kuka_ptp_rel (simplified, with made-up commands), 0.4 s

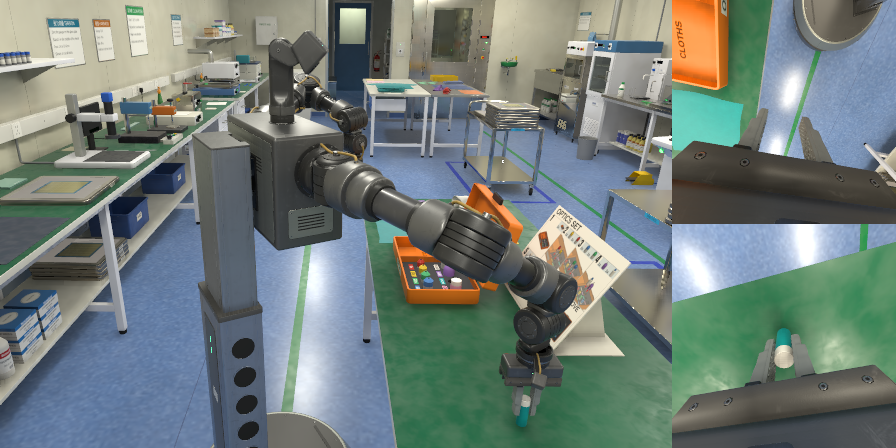R joints 92 87 -124 94 -58 -2 35, 318 -637 44, 0 0 -100, -88 47 0, 21. L joints 112 44 -119 127 -70 5 -129, 430 299 203, 1 0 -100, -88 47 0, 44. Torso joints 783. Base. Camera -437 -1211 784, 44 82 -36, 89 -47 1

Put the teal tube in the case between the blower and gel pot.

R: PTP_REL {A1 1.26, A2 0.87, A3 1.40, A4 1.05, A5 -2.68, A6 -0.32, A7 0.13}
R: GRIP(18.5)
L: PTP_REL {A1 0.01, A2 0.05, A3 -0.01, A4 0.04, A5 0.00, A6 -0.02, A7 0.00}
